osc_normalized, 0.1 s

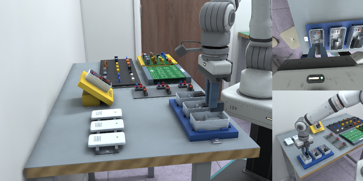R 530 78 912, 0 0 -100, -59 -81 0, 16. Camera 1133 454 1200, -62 -70 -34, -74 67 -3

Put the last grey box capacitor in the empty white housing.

[0.000, 0.000, 0.000, -0.003, 0.000, -0.004, 0.82]
